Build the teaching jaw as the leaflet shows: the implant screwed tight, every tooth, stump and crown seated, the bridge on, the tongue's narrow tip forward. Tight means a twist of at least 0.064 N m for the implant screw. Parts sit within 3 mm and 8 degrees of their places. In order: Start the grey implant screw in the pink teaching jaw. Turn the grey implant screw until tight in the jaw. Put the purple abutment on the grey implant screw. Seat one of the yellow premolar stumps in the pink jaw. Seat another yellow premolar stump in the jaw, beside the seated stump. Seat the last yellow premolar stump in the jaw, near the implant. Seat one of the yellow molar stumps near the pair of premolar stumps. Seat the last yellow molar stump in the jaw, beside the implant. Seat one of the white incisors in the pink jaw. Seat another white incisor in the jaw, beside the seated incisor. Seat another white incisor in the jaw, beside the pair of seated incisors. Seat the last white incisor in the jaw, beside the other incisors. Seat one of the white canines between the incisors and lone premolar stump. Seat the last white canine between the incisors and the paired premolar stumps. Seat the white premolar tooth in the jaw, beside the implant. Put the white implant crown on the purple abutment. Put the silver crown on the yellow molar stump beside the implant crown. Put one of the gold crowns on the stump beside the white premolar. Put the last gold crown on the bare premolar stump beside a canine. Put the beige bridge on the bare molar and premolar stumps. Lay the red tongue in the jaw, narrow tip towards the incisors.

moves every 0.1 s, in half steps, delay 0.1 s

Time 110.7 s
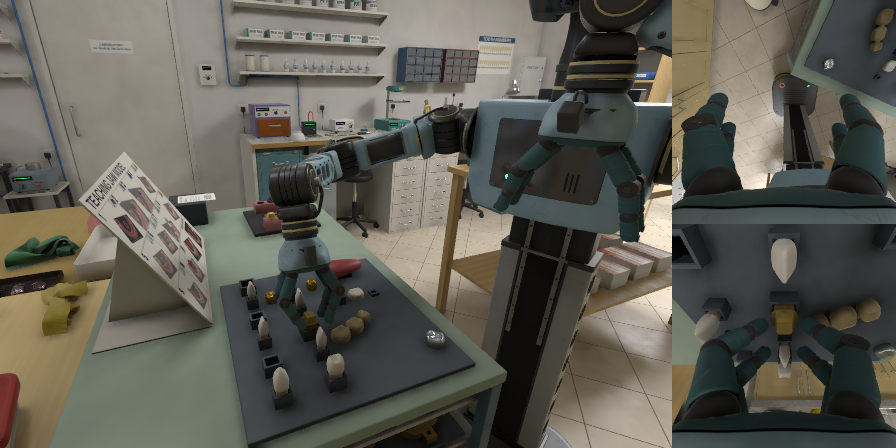C521 R491584372513594468593500538031t518476631i519524631m481523631r481477631e504537463 L570529349500600500431500572112t519566631i519434631m481434631r481566631e631507318

R503498502t500511500i500489500m500489500r500511500
Rt500502499i500495498m500496499r500504498
Rt500504498i500490496m500494497r500506497
Rt500506497i500488494m500493496r500507496
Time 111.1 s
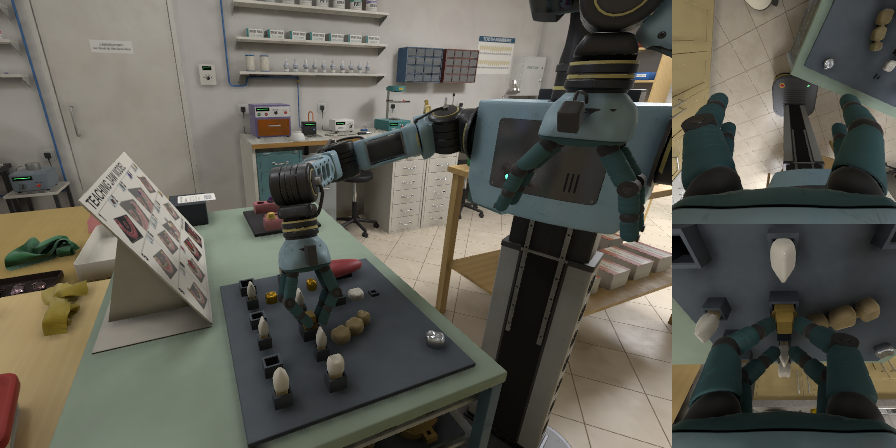C521 R491584372513594468593500538015t518485631i519516632m481512630r481489630e504537463 L570529349500600500431500572112t519566631i519434631m481434631r481566631e631507318

Rt500509497i500487495m500492497r500508497
hold
hold
Rm500497499
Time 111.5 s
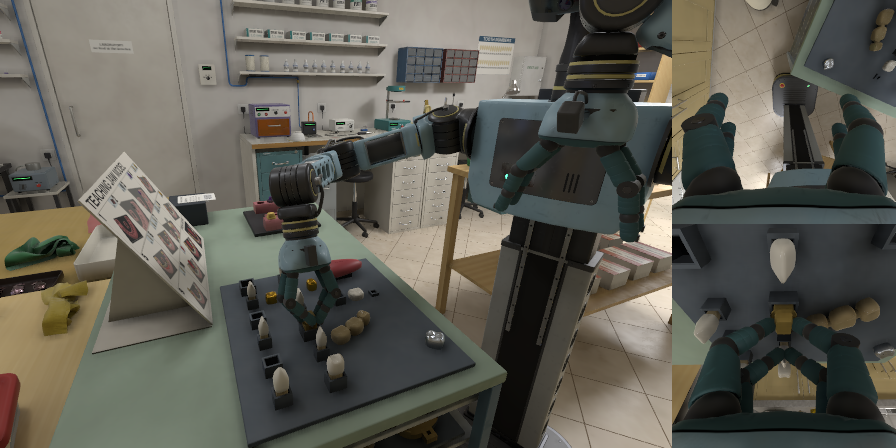C521 R491584372513594468593500538013t518485631i519515631m481507628r481494628e504537463 L570529349500600500431500572112t519566631i519434631m481434631r481566631e631507318

R502494501
R502486501
R502472501
R502458501
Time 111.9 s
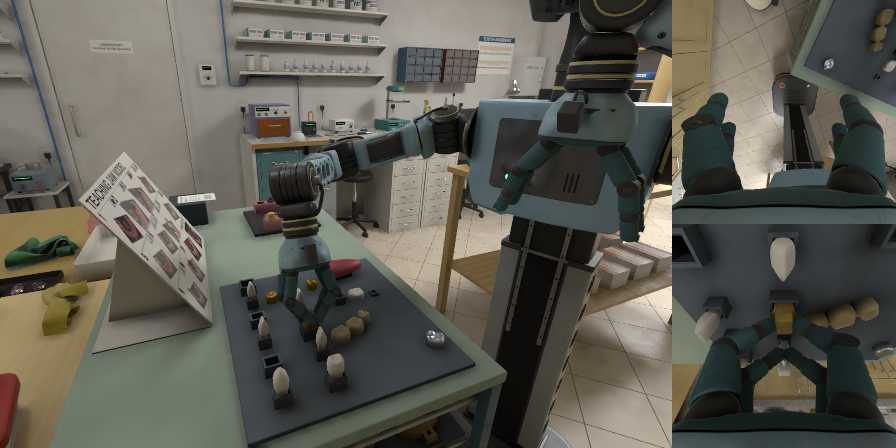C521 R491583372513594468593500538013t518485631i519515631m481507628r481494628e504537463 L570529349500600500431500572112t519566631i519434631m481434631r481566631e631507318

R501444503
R500432509
R494428527500502500500
R486428550500504500500
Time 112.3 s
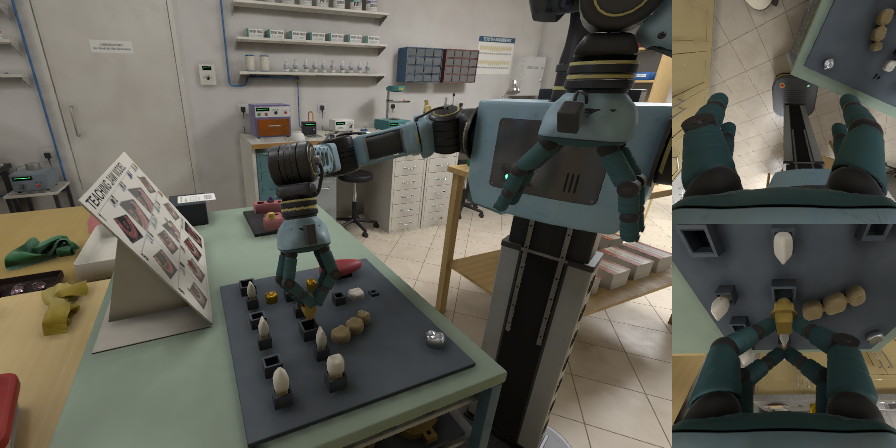C521 R491573373513594468593500538013t518485631i519515631m481507628r481494628e503534463 L570529349500600500431500572112t519566631i519434631m481434631r481566631e631507318

R475440578501508498500
R466454602501516498500
R459470619501524498500
R456482629500534500500
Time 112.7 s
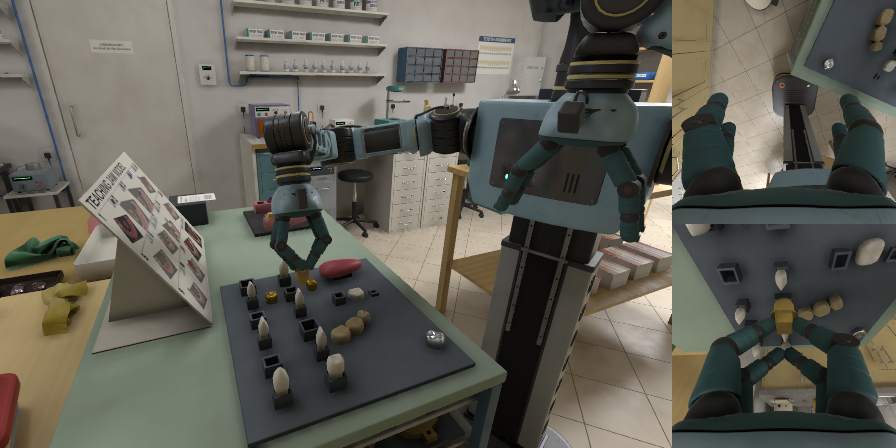C521 R487564385511594467595500532013t518485631i519515631m481507628r481494628e502530473 L570529349500600500431500572112t519566631i519434631m481434631r481566631e631507318

R454492632500542500500
R451496633501546498500
R451500633501548498500
R452498631503548499500
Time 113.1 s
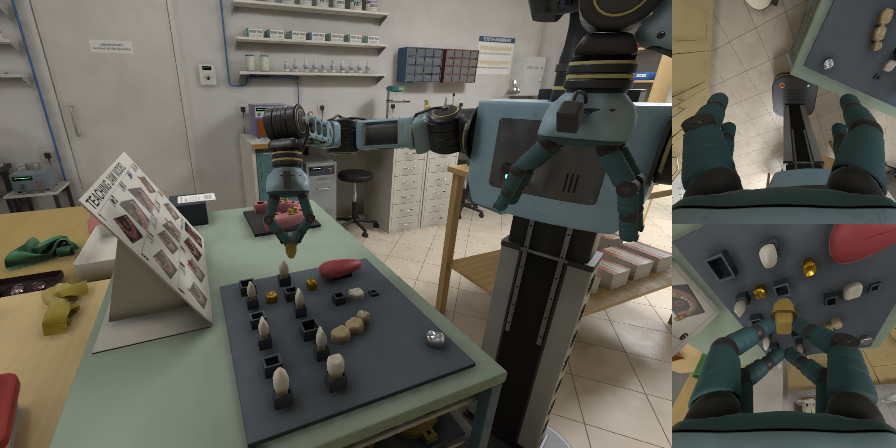C521 R477562410502594465600500505013t518485631i519515631m481507628r481494628e508525497 L570529349500600500431500572112t519566631i519434631m481434631r481566631e631507318

R454500632503550499500
R454498632503550499500
R454498632500548500500
R454498632500548500500
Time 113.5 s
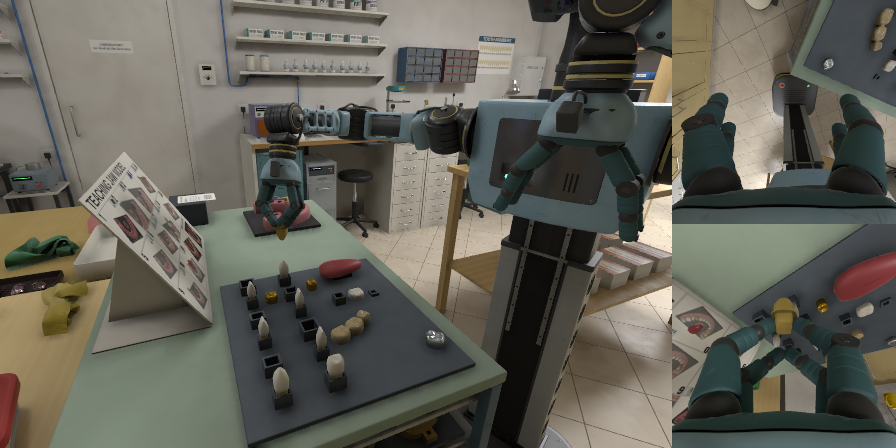C521 R468562433492594466597499476013t518485631i519515631m481507628r481494628e518518513 L570529349500600500431500572112t519566631i519434631m481434631r481566631e631507318

R455498635502548501500
R455498635502550501500e554470546
R453498634502550501500
R454498632502548501500
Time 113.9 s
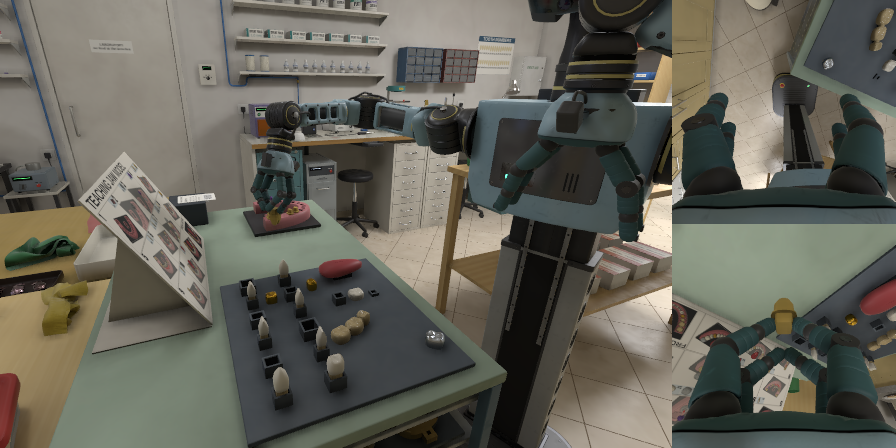C521 R460563455483594470586500450013t518485631i519515631m481507628r481494628e528511521 L570529349500600500431500572112t519566631i519434631m481434631r481566631e631507318

R456498633503548499500
R456496633502548501500
R456498633502550501500
R456498633502550501500
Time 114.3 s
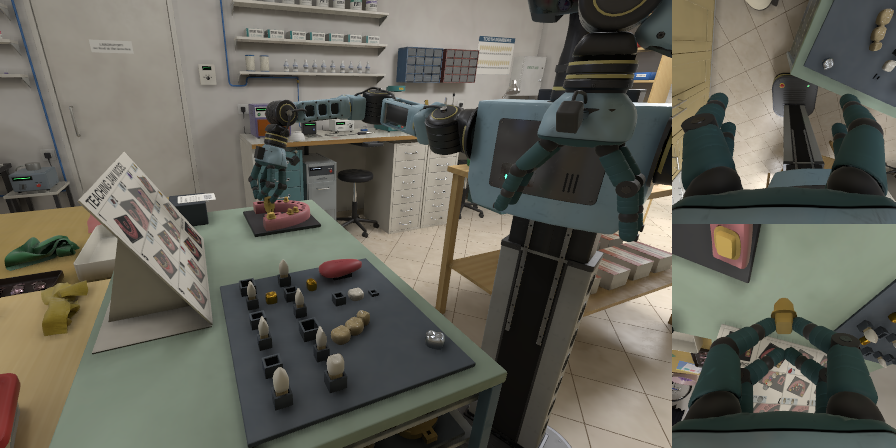C521 R451563478475594476569500427013t518485631i519515631m481507628r481494628e534508525 L570529349500600500431500572112t519566631i519434631m481434631r481566631e631507318

R456498633502548501500
R458498632502546501500e499504502
R458498632502544501500
R458498632502538501500
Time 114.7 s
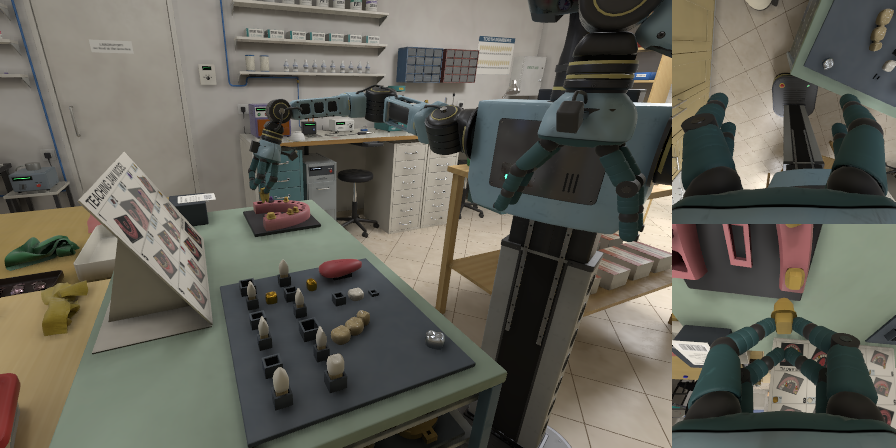C521 R444562498471594483549499413013t518485631i519515631m481507628r481494628e535507526 L570529349500600500431500572112t519566631i519434631m481434631r481566631e631507318

R458500630502530501500
R460502626502520501500
R467510610502512501500
R472518587
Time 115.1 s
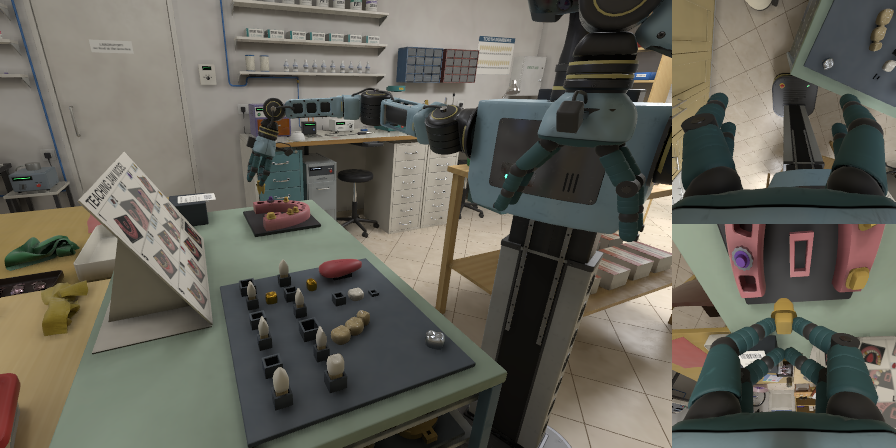C521 R437563520468594488534499406013t518485631i519515631m481507628r481494628e532509524 L570529349500600500431500572112t519566631i519434631m481434631r481566631e631507318

R482526561
R491530532
R499526511
R502516501
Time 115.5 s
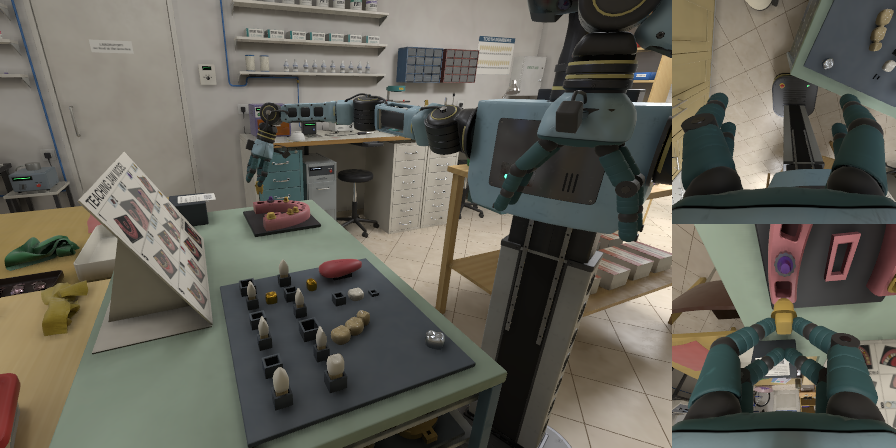C521 R434568530468594488533499406013t518485631i519515631m481507628r481494628e527513521 L570529349500600500431500572112t519566631i519434631m481434631r481566631e632507318

hold
hold
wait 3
R504498497
hold
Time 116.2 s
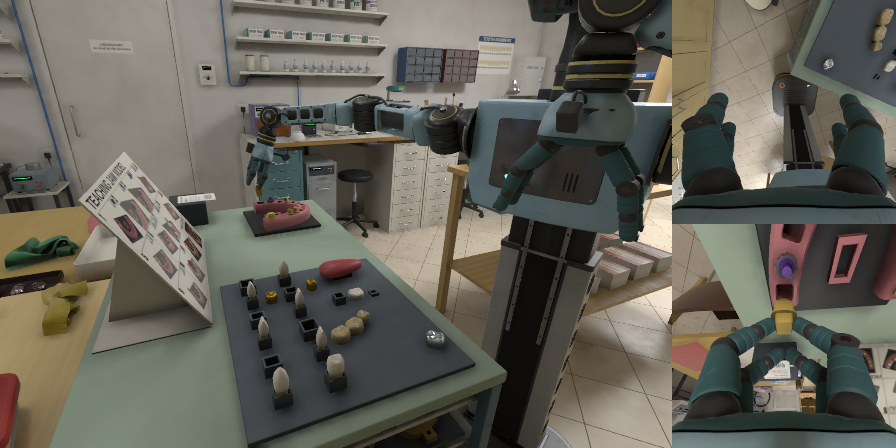C521 R433569530468594489533500405013t518485631i519515631m481507628r481494628e526513520 L570529349500600500431500572112t519566631i519434631m481434631r481566631e632507318

R504496497
hold
hold
hold
R504504500
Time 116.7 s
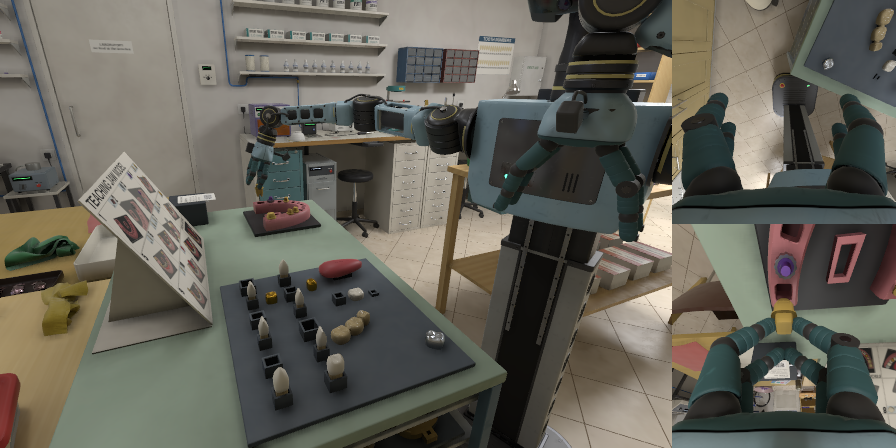C521 R433569530468594489533500405013t518485631i519515631m481507628r481494628e526513520 L570529349500600500431500572112t519566631i519434631m481434631r481566631e632507318

R504512500
R504522500
R504528500
R504534500
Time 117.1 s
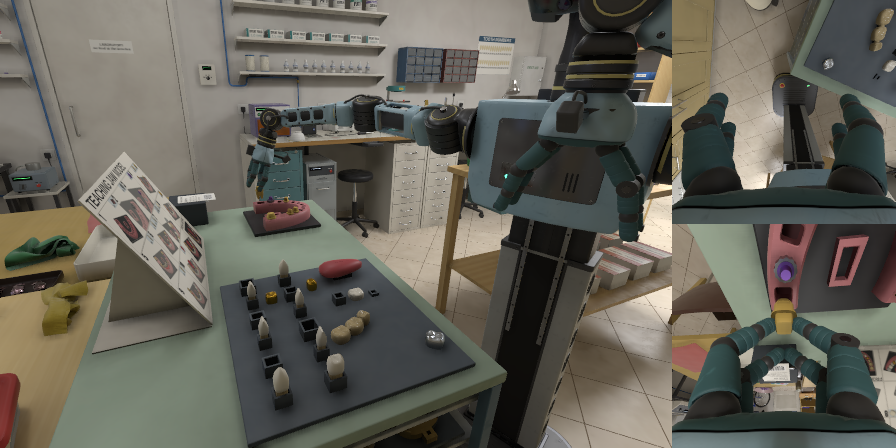C521 R434572530468594489533500405013t518485631i519515631m481507628r481494628e526513520 L570529349500600500431500572112t519566631i519434631m481434631r481566631e632507318

R504536500
R504536500
R503532499
R504524497
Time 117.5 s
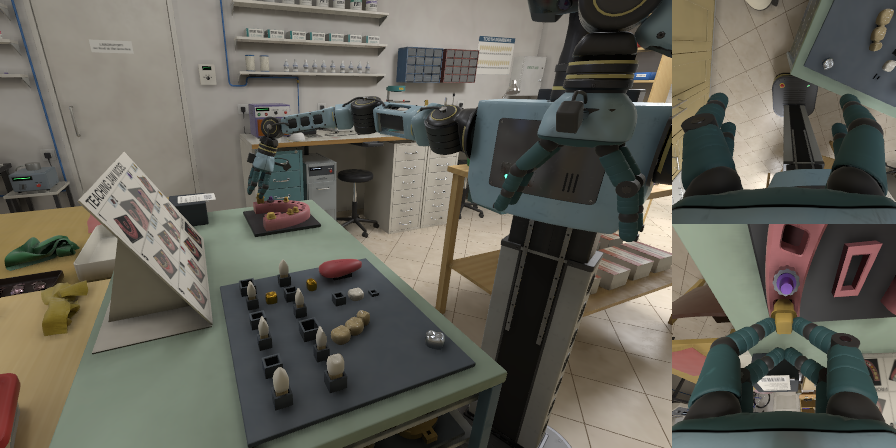C521 R434579530468594489533500405013t518485631i519515631m481507628r481494628e526514520 L570529349500600500431500572112t519566631i519434631m481434631r481566631e632507318

R503518499
hold
hold
hold
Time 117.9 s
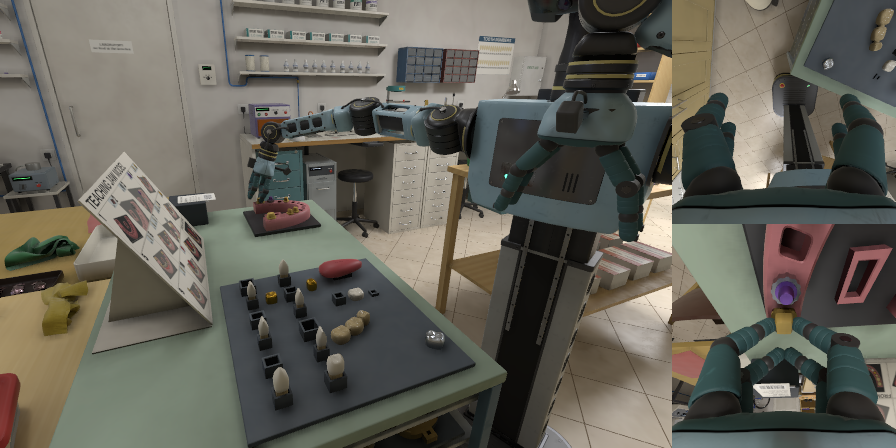C521 R434581530468594489533500406013t518485631i519515631m481507628r481494628e525515520 L570529349500600500431500572112t519566631i519434631m481434631r481566631e632507318

hold
Rt500504499i500494498m500498499r500502499
Rt500501500i500501500m500499500r500499500
Rt500498500i500502500m500502500r500498500
Rt500496500i500504500m500504500r500496500
Rt500493500i500505500m500509501r500491501
Rt500495500m500510502r500490502
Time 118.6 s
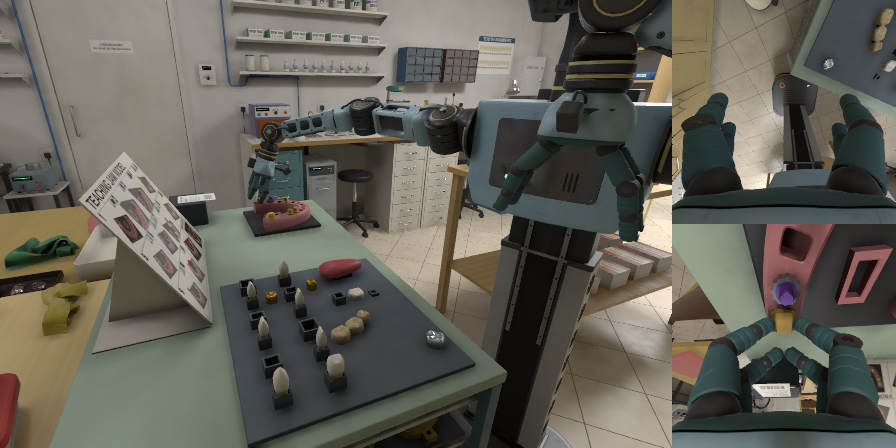C521 R434581530468594489533500406022t518481631i519519631m481511629r481489629e525515520 L570529349500600500431500572112t519566631i519434631m481434631r481566631e631507318

Rt500498500i500502500m500509502r500491502
Rr500494502
R504490500m500504501r500496501
R503476499
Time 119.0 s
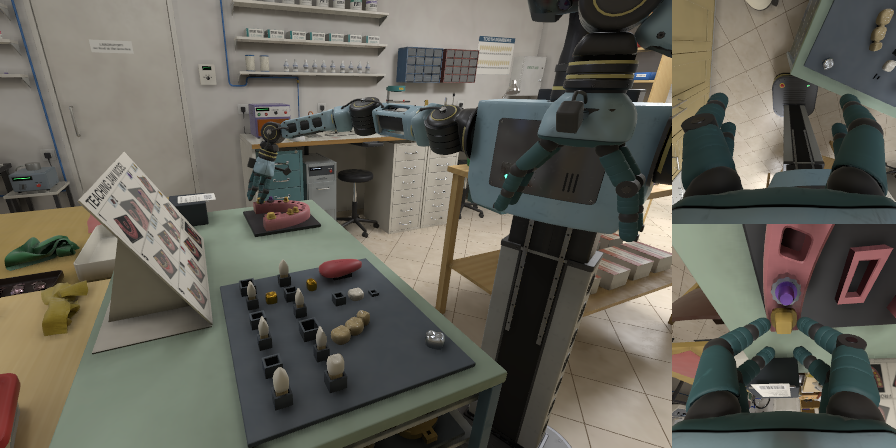C521 R434581530468594489533500405026t518479631i519521631m481519631r481481631e525515520 L570529349500600500431500572112t519566631i519434631m481434631r481566631e632507318

R505458487
R510446466
R514446434501494498500
R520456402501486498500e517488514
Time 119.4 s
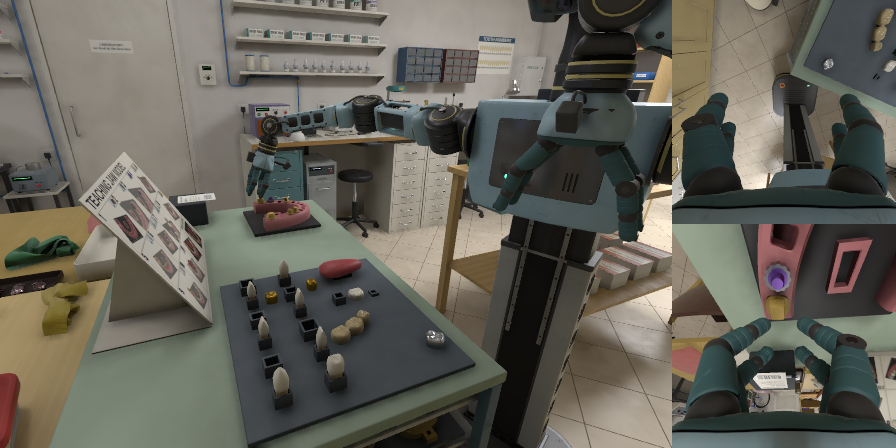C521 R435574526468594489533500406026t518479631i519521631m481521631r481479631e528512522 L570529349500600500431500572112t519566631i519434631m481434631r481566631e632507318

R524472371501474494500
R527484353502460492500
R529492345504446489500
R531498341506438490500
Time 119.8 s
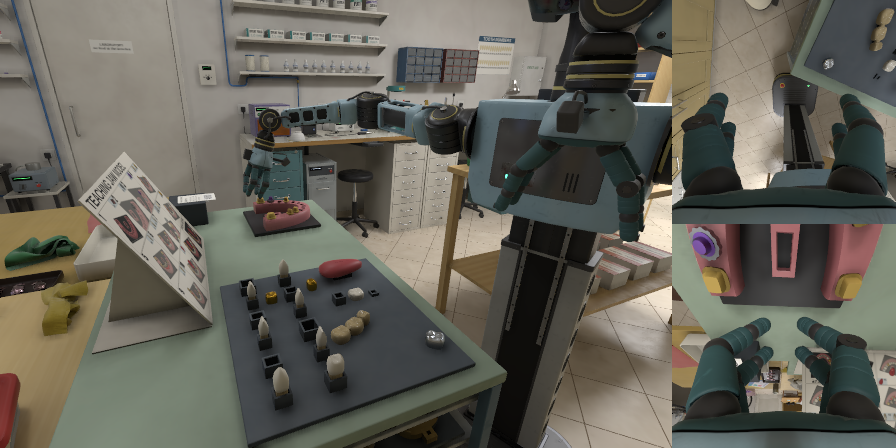C521 R438570503474596486551501414026t518479631i519521631m481521631r481479631e528511522 L570529349500600500431500572112t519566631i519434631m481434631r481566631e631507318

R532500339507434488500
R532502339509432489500
R534500340510432490500
R535500339509432491500
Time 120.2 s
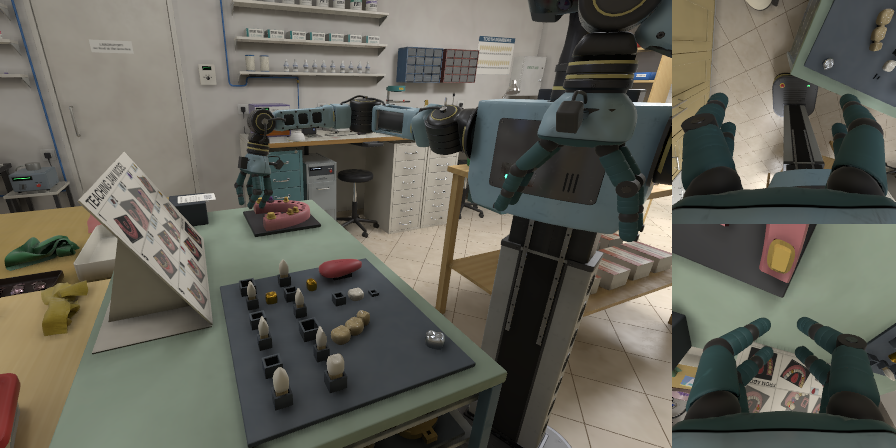C521 R444570476487598483580500440026t518479631i519521631m481521631r481479631e521516516 L570529349500600500431500572112t519566631i519434631m481434631r481566631e631507318

R537500340511434492500
R537500340512434495500
R537500340512432495500
R538500341513432498500
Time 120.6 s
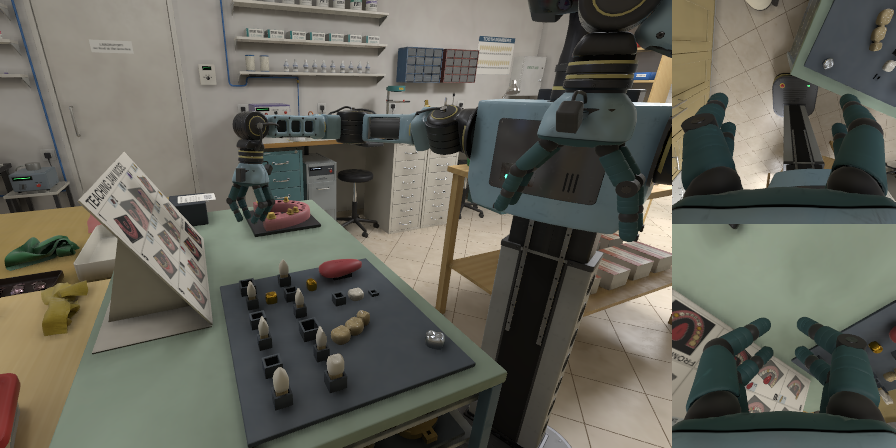C521 R449571452496599486595500470026t518479631i519521631m481521631r481479631e514521507 L570529349500600500431500572112t519566631i519434631m481434631r481566631e631507318

R539500339513432498500e449526382
R541500340513432501500e457520375
R540500342512434502500e465514369
R540500346512440502500e476508363
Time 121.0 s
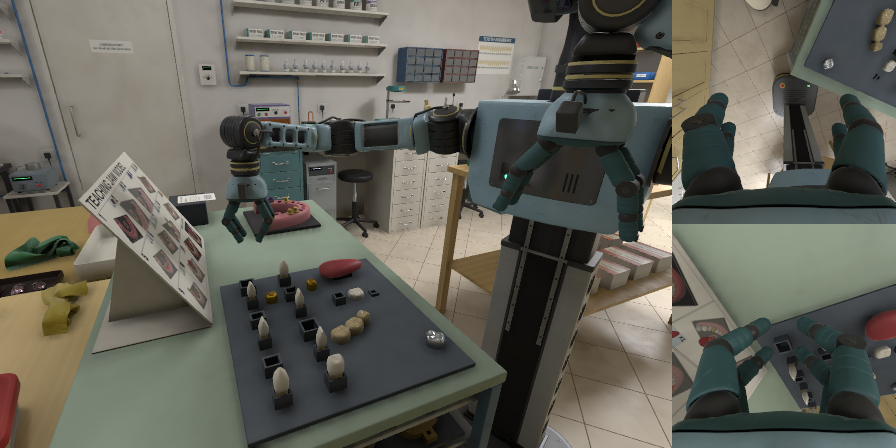C521 R455571422501600495599499515026t518479631i519521631m481521631r481479631e504528483 L570529349500600500431500572112t519566631i519434631m481434631r481566631e631507318

R536502353510454503500
R531504366507468504500
R525510388503482504500
R520518415
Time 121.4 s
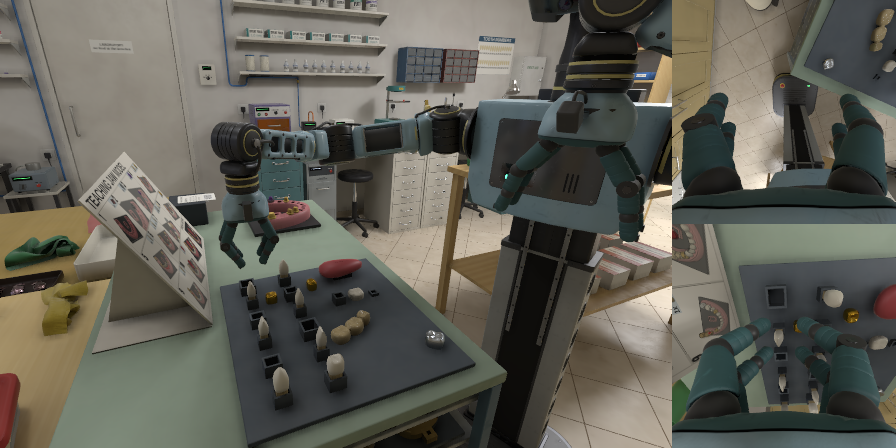C521 R460572401501600500593499536026t518479631i519521631m481521631r481479631e502528466 L570529349500600500431500572112t519566631i519434631m481434631r481566631e631507318

R513526443
R507532472
R503528490
hold
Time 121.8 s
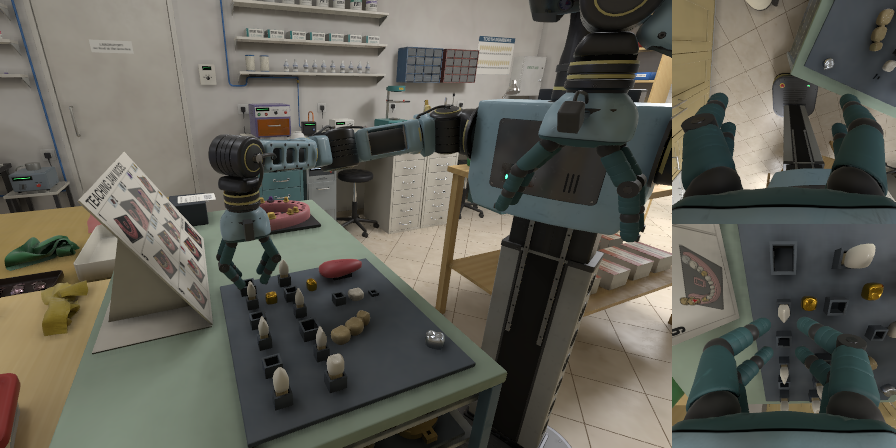C521 R462577391500600500592499538026t518479631i519521631m481521631r481479631e503529455 L570529349500600500431500572112t519566631i519434631m481434631r481566631e631507318

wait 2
R503498502
hold
R503500502
R503510502
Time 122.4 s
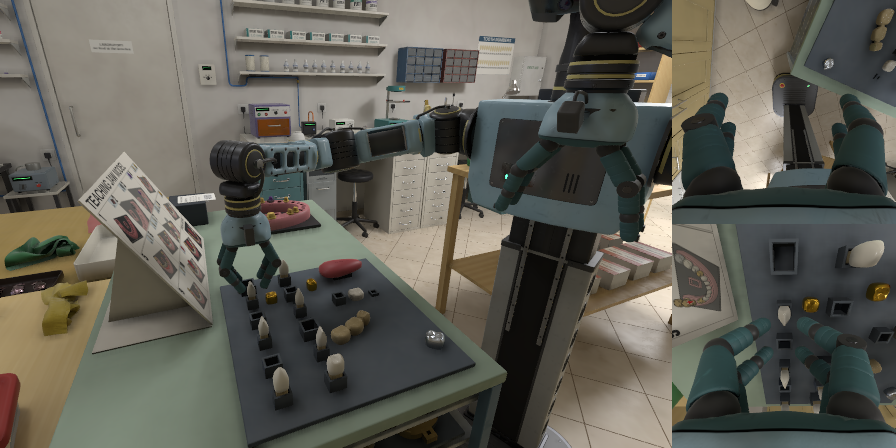C521 R462578391500600500593500538026t518479631i519521631m481521631r481479631e503530455 L570529349500600500431500572112t519566631i519434631m481434631r481566631e631507318

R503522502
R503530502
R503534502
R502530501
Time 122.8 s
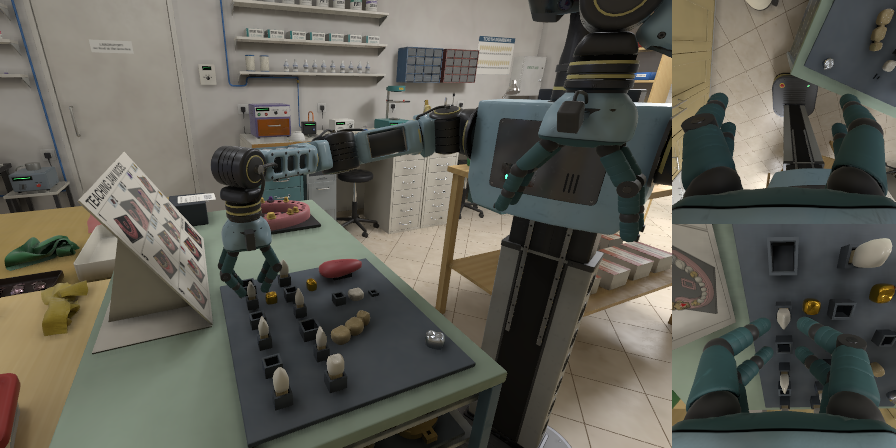C521 R462582391500600500593500538026t518479631i519521631m481521631r481479631e503531456 L570529349500600500431500572112t519566631i519434631m481434631r481566631e631507318

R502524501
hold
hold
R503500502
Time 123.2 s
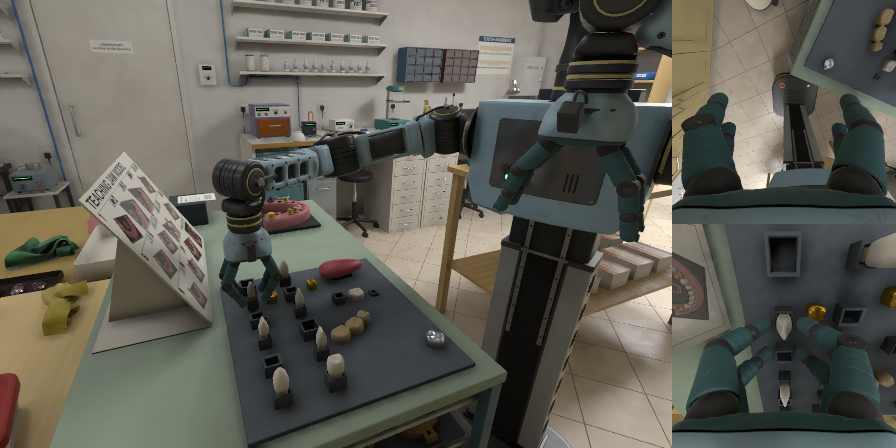C521 R462585391500600500593500538026t518479631i519521631m481521631r481479631e504533456 L570529349500600500431500572112t519566631i519434631m481434631r481566631e631507318

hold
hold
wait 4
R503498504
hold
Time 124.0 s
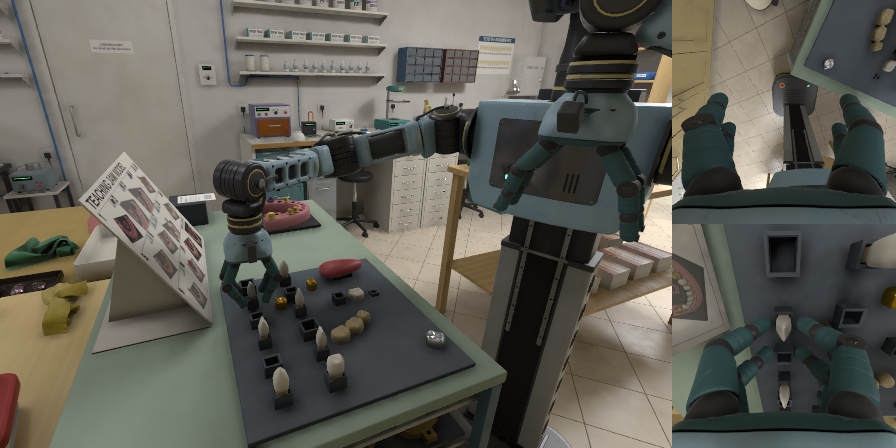C521 R462586391500600500593500538026t518479631i519521631m481521631r481479631e504533456 L570529349500600500431500572112t519566631i519434631m481434631r481566631e631507318

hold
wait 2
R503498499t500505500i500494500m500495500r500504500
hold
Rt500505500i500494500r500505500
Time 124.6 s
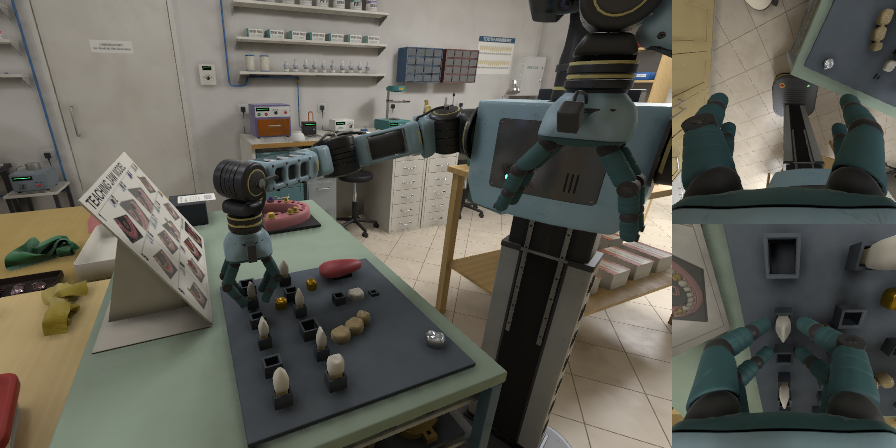C521 R462586391500600500593500538024t518480631i519520631m481520631r481480631e504533456 L570529349500600500431500572112t519566631i519434631m481434631r481566631e631507318

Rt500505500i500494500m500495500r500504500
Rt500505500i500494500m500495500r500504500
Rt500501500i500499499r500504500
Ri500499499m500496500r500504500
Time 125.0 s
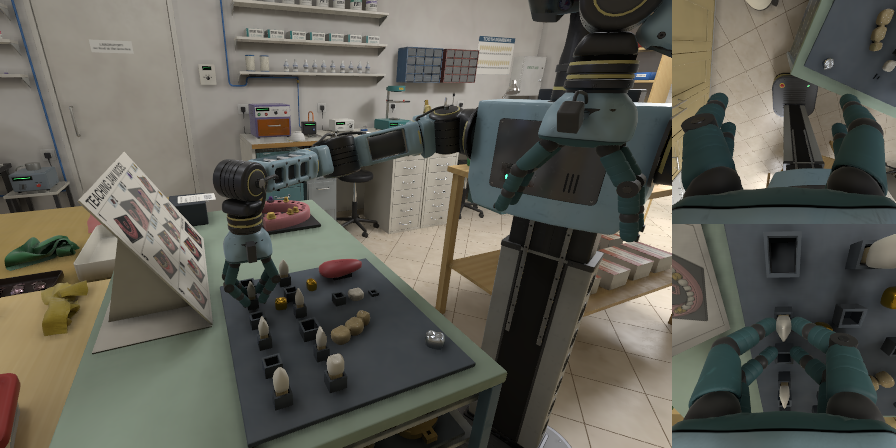C521 R462586391500600500593500538012t518486632i519514632m481514631r481485631e504533456 L570529349500600500431500572112t519566631i519434631m481434631r481566631e631507318

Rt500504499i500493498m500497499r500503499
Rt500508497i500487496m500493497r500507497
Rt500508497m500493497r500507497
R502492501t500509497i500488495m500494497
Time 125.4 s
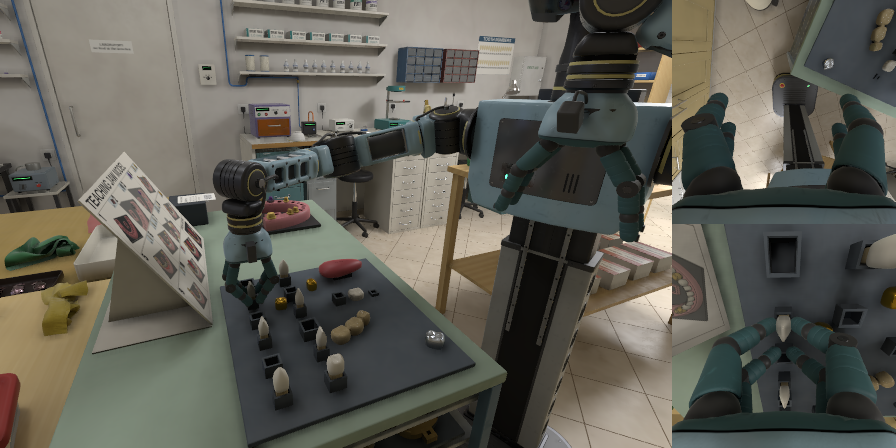C521 R462586391500600500593500538010t518486631i519513632m481508629r481491629e504533456 L570529349500600500431500572112t519566631i519434631m481434631r481566631e631507318

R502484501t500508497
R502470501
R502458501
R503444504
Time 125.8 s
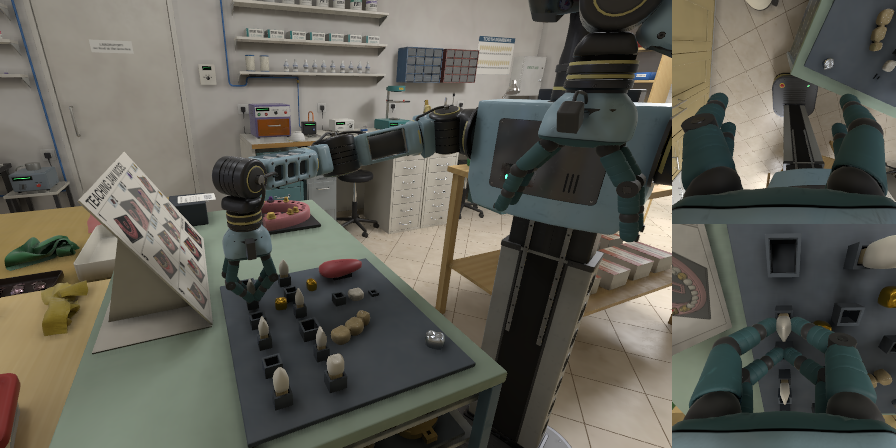C521 R462583391500600500593500538010t518487631i519513632m481506628r481493629e503531456 L570529349500600500431500572112t519566631i519434631m481434631r481566631e631507318

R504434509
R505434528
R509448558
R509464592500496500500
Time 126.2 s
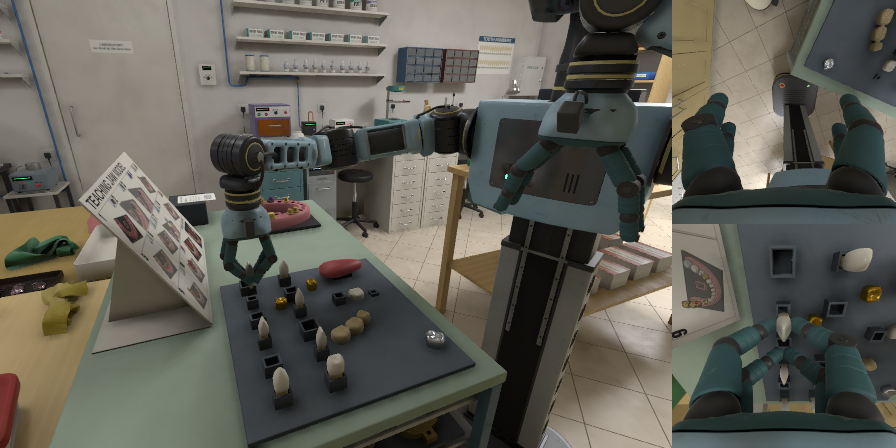C521 R462573394500600500593500538010t518487631i519513632m481506628r481493629e502528460 L570529349500600500431500572112t519566631i519434631m481434631r481566631e631507318

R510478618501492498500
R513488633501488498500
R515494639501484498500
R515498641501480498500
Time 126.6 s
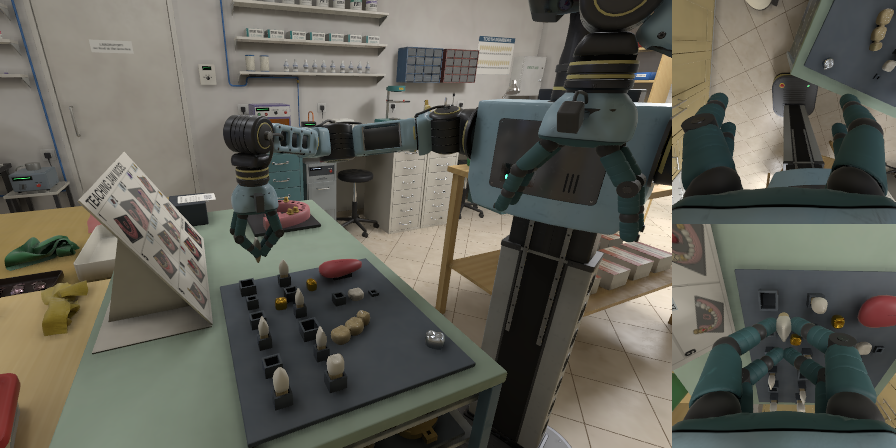C521 R463569413499600499591501542010t518487631i519513632m481506628r481493629e503527481 L570529349500600500431500572112t519566631i519434631m481434631r481566631e631507318

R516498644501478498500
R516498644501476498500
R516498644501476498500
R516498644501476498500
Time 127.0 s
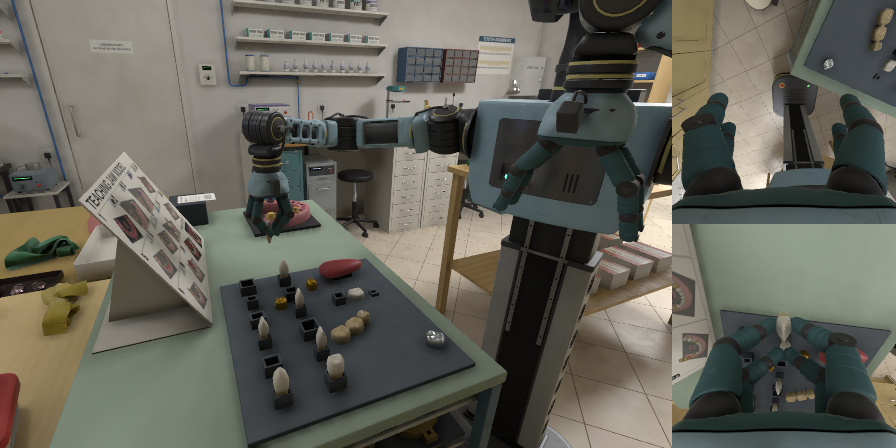C521 R465569433499600499586501552010t518487631i519513632m481506628r481493629e508525497 L570529349500600500431500572112t519566631i519434631m481434631r481566631e631507318

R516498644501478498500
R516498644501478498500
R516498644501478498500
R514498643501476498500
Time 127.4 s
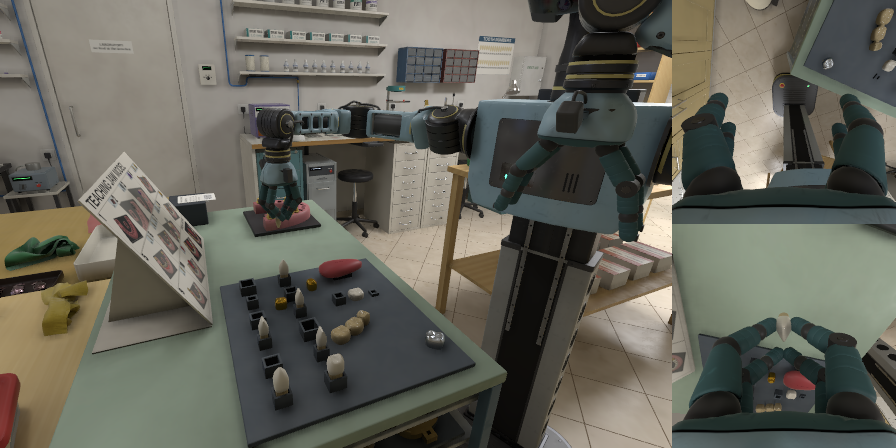C521 R467569458499600499578501563010t518487631i519513632m481506628r481493629e520517514 L570529349500600500431500572112t519566631i519434631m481434631r481566631e631507318

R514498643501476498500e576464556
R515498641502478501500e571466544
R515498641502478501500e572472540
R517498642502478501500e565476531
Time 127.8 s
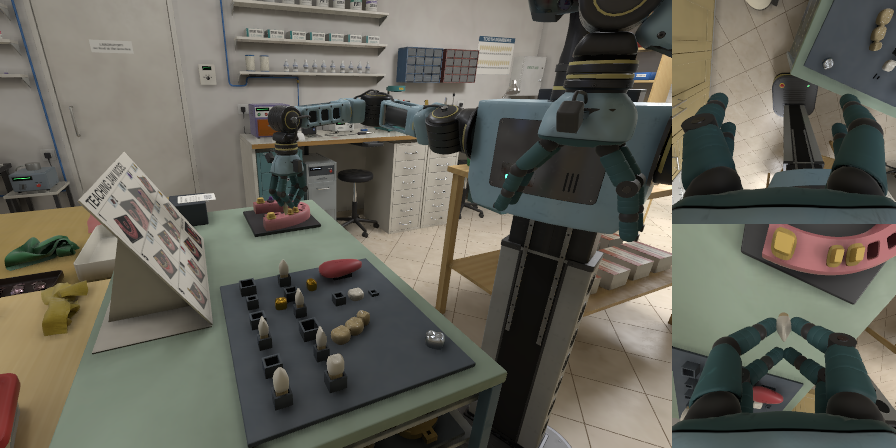C521 R469569482500600499569501573010t518487631i519513632m481506628r481493629e533510525 L570529349500600500431500572112t519566631i519434631m481434631r481566631e631507318

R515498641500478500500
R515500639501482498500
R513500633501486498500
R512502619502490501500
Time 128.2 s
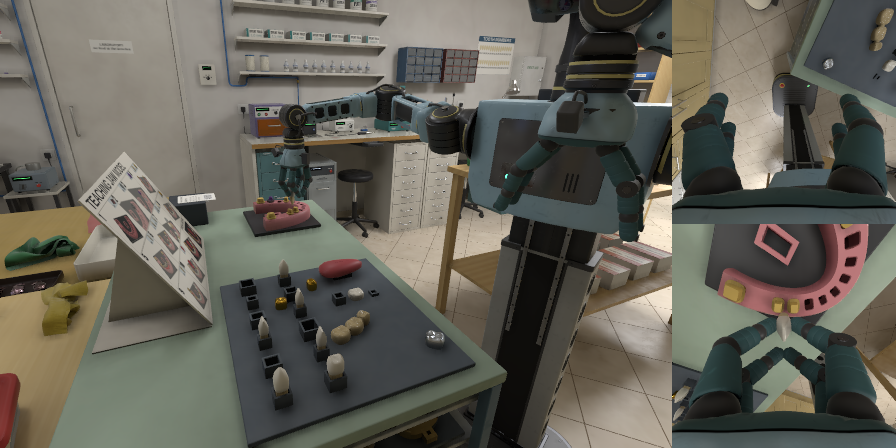C521 R472569508500600499558501581010t518487631i519513632m481506628r481493629e546505530 L570529349500600500431500572112t519566631i519434631m481434631r481566631e631507318

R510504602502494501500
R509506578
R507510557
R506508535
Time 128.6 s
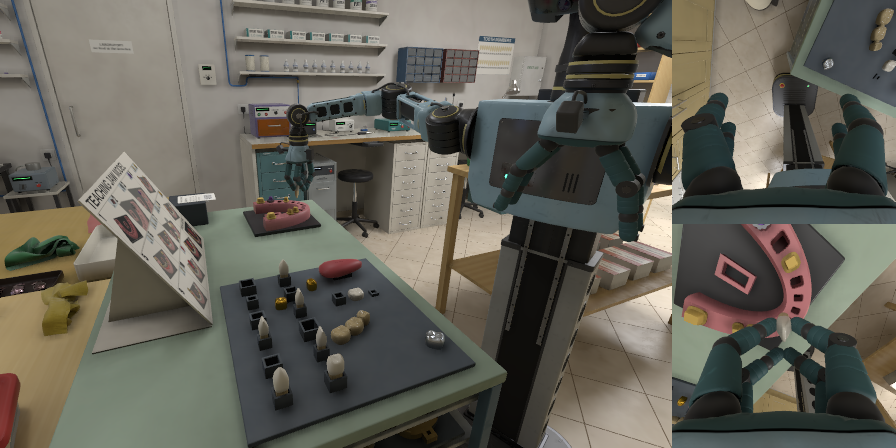C521 R473570525500600499555500583010t518487631i519513632m481506628r481493629e549505531 L570529349500600500431500572112t519566631i519434631m481434631r481566631e631507318

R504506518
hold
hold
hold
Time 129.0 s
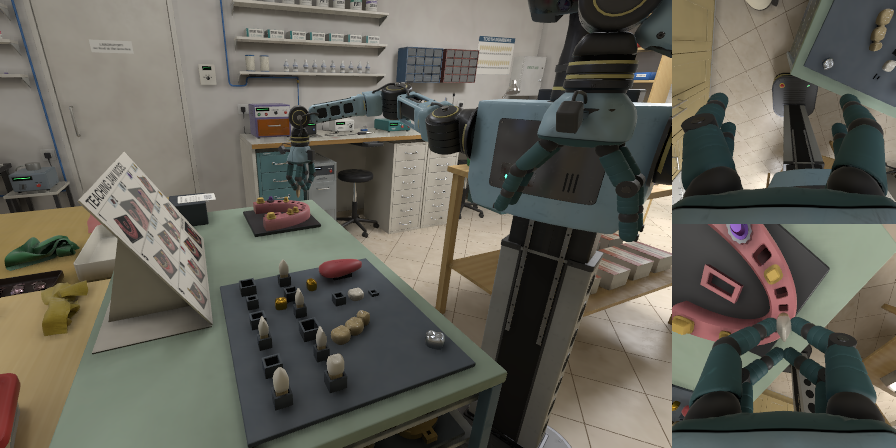C521 R473571529500600500555500583010t518487631i519513632m481506628r481493629e549505532 L570529349500600500431500572112t519566631i519434631m481434631r481566631e631507318

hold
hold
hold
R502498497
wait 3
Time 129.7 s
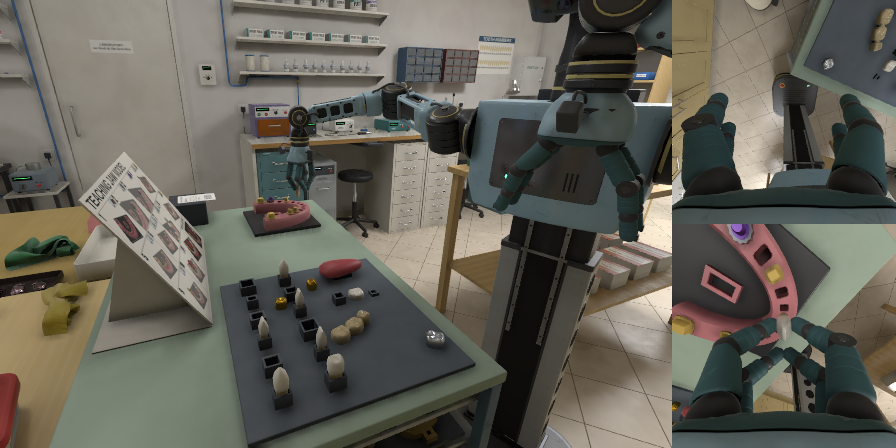C521 R473571528500600500555500583010t518487631i519513632m481506628r481493629e549505531 L570529349500600500431500572112t519566631i519434631m481434631r481566631e631507318

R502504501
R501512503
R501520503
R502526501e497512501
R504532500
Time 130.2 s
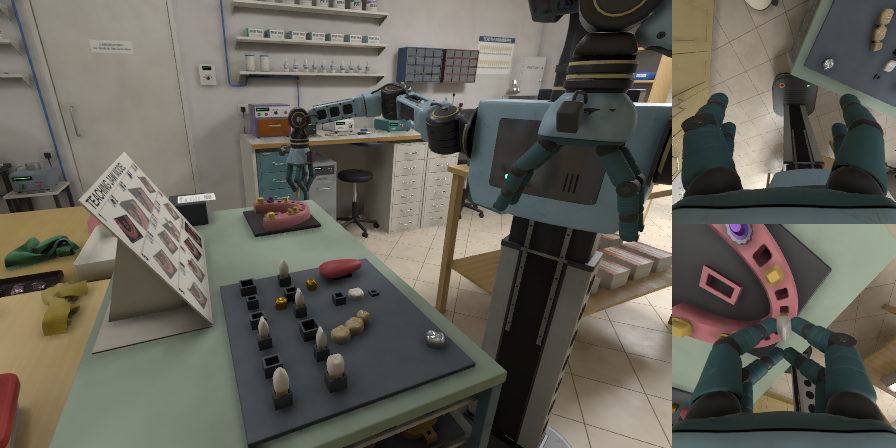C521 R473574529500600500555500583010t518487631i519513632m481506628r481493629e548506531 L570529349500600500431500572112t519566631i519434631m481434631r481566631e631507318

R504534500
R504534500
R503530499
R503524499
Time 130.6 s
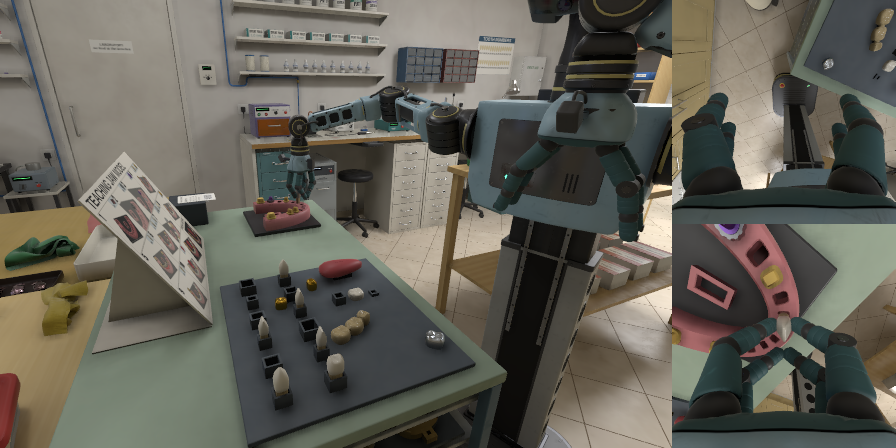C521 R473579529500600500555500583010t518487631i519513632m481506628r481493629e548507531 L570529349500600500431500572112t519566631i519434631m481434631r481566631e631507318

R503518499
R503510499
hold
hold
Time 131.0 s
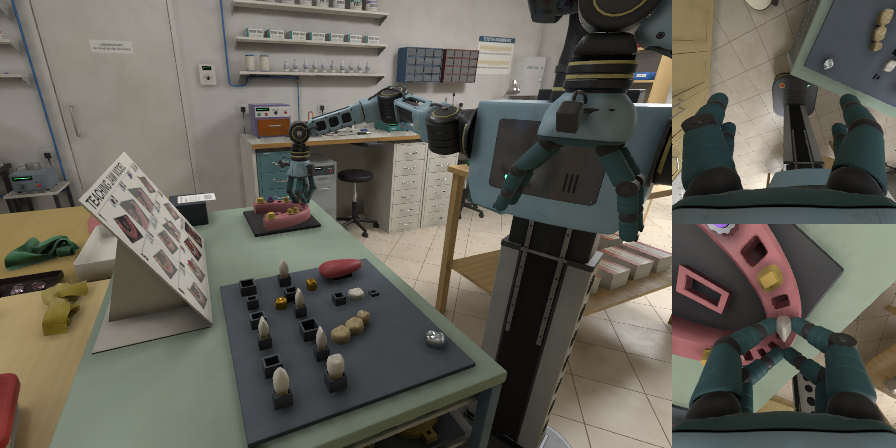C521 R473583528500600500555500583010t518487631i519513632m481506628r481493629e547507531 L570529349500600500431500572112t519566631i519434631m481434631r481566631e631507318

Rt500506498i500490497m500498499r500502499
Rt500502500i500497499m500499500r500501500
Rt500499500i500501500m500501500r500499500
Rt500497500i500503500m500503500r500497500
Rt500495500i500505500m500505500r500495500
Rt500492499i500508499m500510501r500490501
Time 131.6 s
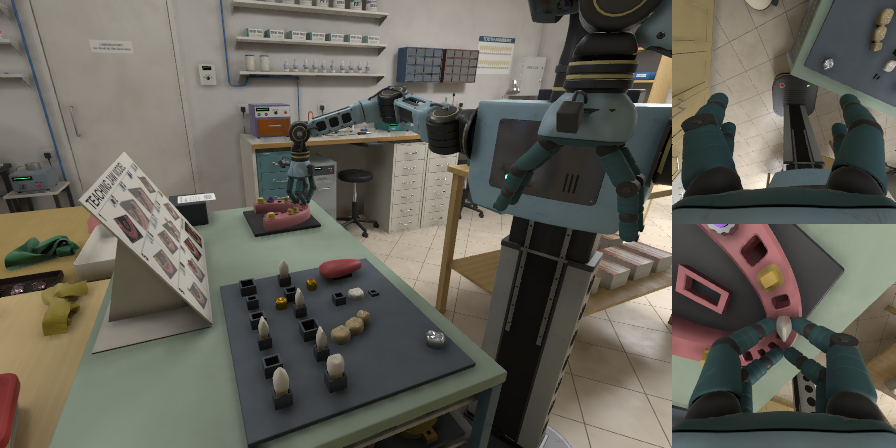C521 R473583528500600500555500583015t518485631i519516632m481508629r481491629e547507531 L570529349500600500431500572112t519566631i519434631m481434631r481566631e631507318

Rt500495500m500510502r500490502
Rm500509502
R504494500i500501500r500495501
R504482500i500499500
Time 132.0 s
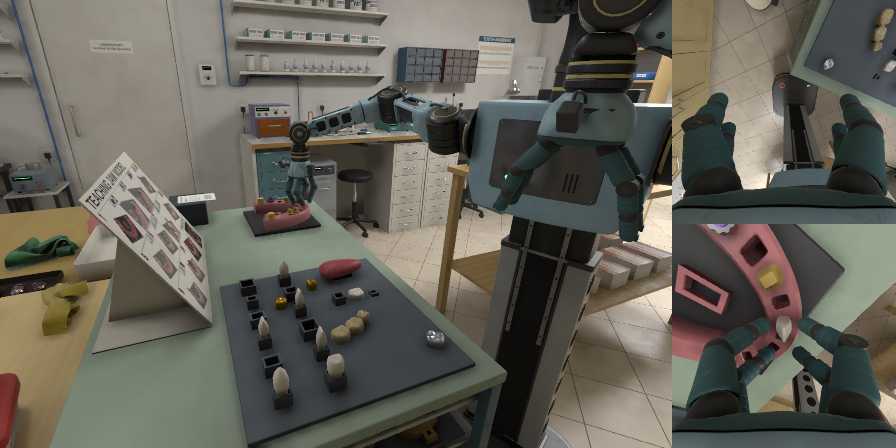C521 R473583528500600500555500583028t518479631i519523631m481518631r481481631e547508531 L570529349500600500431500572112t519566631i519434631m481434631r481566631e631507318

R504466497
R512450479m500501500
R521442454
R537448417500504500500e527486506
